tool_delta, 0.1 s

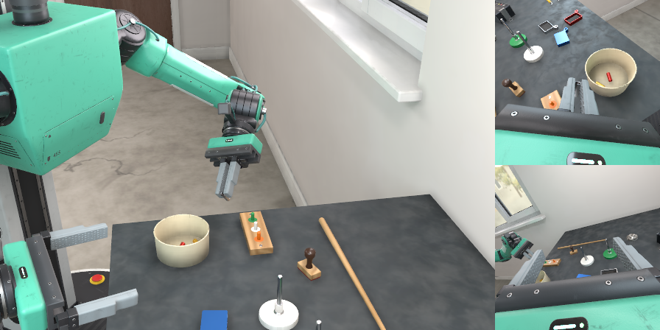R -173 463 581, 87 7 49, 47 21 -86, 110. L -47 610 1001, -19 54 -82, -87 30 40, 9. Camera 725, 0 48 88, 100 0 0

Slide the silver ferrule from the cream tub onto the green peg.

R500500500500500500500 L487491487510513489491
